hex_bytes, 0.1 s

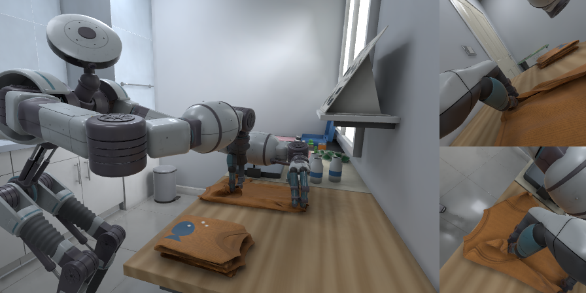R 54 317 870, -12 91 -39, 26 41 87, 0, tips 21 46 154, 30 63 155, 4 58 153. L 256 325 752, -10 81 -58, 15 59 79, 0, tips 20 -47 154, 30 -62 155, 5 -61 154. Base. Camera 358, 0 19 98, 100 -1 0

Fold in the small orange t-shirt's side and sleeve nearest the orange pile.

8098197EF800800800FEE8008008008008008008008008008088017FA7FD7E77DCFFF800800800800800800800800800800800800
